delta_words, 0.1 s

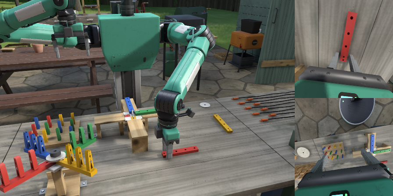R -315 244 921, 1 100 0, 97 -1 24, 110. L 66 547 654, 1 100 0, 23 0 -97, 34. Base. Camera 566, -1 44 90, 100 1 0

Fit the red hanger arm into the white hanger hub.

R right 0 L down 5 tipaway 0 B500500500
